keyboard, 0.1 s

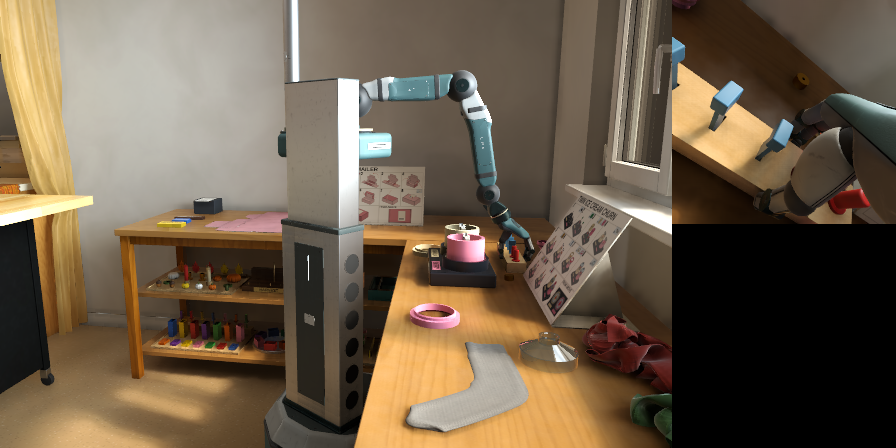R 594 445 1715, -8 99 10, 96 10 -25, 55, tips 12 10 124, 22 79 125, 4 81 125. Base. Camera 1224, 0 19 98, 100 1 0

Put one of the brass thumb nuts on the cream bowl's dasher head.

> e1 x15 thumb 2 1 0
